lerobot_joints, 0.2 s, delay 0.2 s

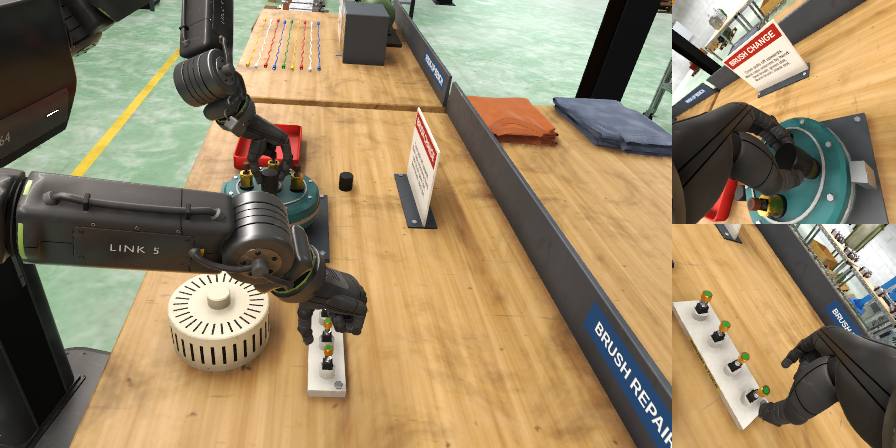R joints 96 38 -110 65 111 -42 -16, 674 -217 974, 0 0 -100, 81 58 0, 30, tips 13 10 105, 12 69 105, 5 37 62, -9 33 56, -18 33 50. L joints 126 9 -130 105 90 -75 132, 507 68 1017, 0 -1 -100, -70 -71 1, 23, tips 12 -20 104, 20 -57 105, 5 -56 105, -8 -36 47, -18 -35 43. Torso joints 728. Base. Camera 732 -655 1435, -12 82 -56, 98 19 7
{"right_j1.pos": 96.4, "right_j2.pos": 37.9, "right_j3.pos": -109.9, "right_j4.pos": 64.8, "right_j5.pos": 111.1, "right_j6.pos": -41.7, "right_j7.pos": -16.0, "right_grip.pos": 38, "right_thumb_x.pos": 12.7, "right_thumb_y.pos": 9.8, "right_thumb_z.pos": 104.7, "right_index_x.pos": 12.4, "right_index_y.pos": 69.0, "right_index_z.pos": 105.4, "right_middle_x.pos": 5.0, "right_middle_y.pos": 36.6, "right_middle_z.pos": 62.1, "right_ring_x.pos": -8.6, "right_ring_y.pos": 33.4, "right_ring_z.pos": 55.9, "right_little_x.pos": -17.6, "right_little_y.pos": 33.0, "right_little_z.pos": 49.6, "left_j1.pos": 126.0, "left_j2.pos": 8.8, "left_j3.pos": -130.1, "left_j4.pos": 104.9, "left_j5.pos": 90.0, "left_j6.pos": -75.4, "left_j7.pos": 132.3, "left_grip.pos": 29, "left_thumb_x.pos": 11.7, "left_thumb_y.pos": -20.4, "left_thumb_z.pos": 104.5, "left_index_x.pos": 19.8, "left_index_y.pos": -56.6, "left_index_z.pos": 105.1, "left_middle_x.pos": 5.4, "left_middle_y.pos": -56.3, "left_middle_z.pos": 104.7, "left_ring_x.pos": -8.4, "left_ring_y.pos": -36.0, "left_ring_z.pos": 46.8, "left_little_x.pos": -18.0, "left_little_y.pos": -34.9, "left_little_z.pos": 42.6, "t1.pos": 727.9, "forward.pos": 0.0, "left.pos": 0.0, "turn_left.pos": 0.0}

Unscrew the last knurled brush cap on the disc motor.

{"right_j1.pos": 96.5, "right_j2.pos": 37.8, "right_j3.pos": -109.9, "right_j4.pos": 64.8, "right_j5.pos": 111.1, "right_j6.pos": -41.7, "right_j7.pos": -15.9, "right_grip.pos": 38, "right_thumb_x.pos": 12.4, "right_thumb_y.pos": 9.7, "right_thumb_z.pos": 104.7, "right_index_x.pos": 12.4, "right_index_y.pos": 69.9, "right_index_z.pos": 105.4, "right_middle_x.pos": 5.0, "right_middle_y.pos": 36.6, "right_middle_z.pos": 62.2, "right_ring_x.pos": -8.7, "right_ring_y.pos": 33.3, "right_ring_z.pos": 55.9, "right_little_x.pos": -17.7, "right_little_y.pos": 33.0, "right_little_z.pos": 49.3, "left_j1.pos": 128.4, "left_j2.pos": -9.0, "left_j3.pos": -144.1, "left_j4.pos": 83.7, "left_j5.pos": 127.1, "left_j6.pos": -81.6, "left_j7.pos": 148.2, "left_grip.pos": 13, "left_thumb_x.pos": 11.9, "left_thumb_y.pos": -20.4, "left_thumb_z.pos": 104.7, "left_index_x.pos": 20.5, "left_index_y.pos": -56.4, "left_index_z.pos": 104.9, "left_middle_x.pos": 5.3, "left_middle_y.pos": -56.2, "left_middle_z.pos": 105.5, "left_ring_x.pos": -8.9, "left_ring_y.pos": -35.5, "left_ring_z.pos": 47.2, "left_little_x.pos": -17.5, "left_little_y.pos": -34.1, "left_little_z.pos": 43.3, "t1.pos": 727.6, "forward.pos": 0.0, "left.pos": 0.0, "turn_left.pos": 0.0}
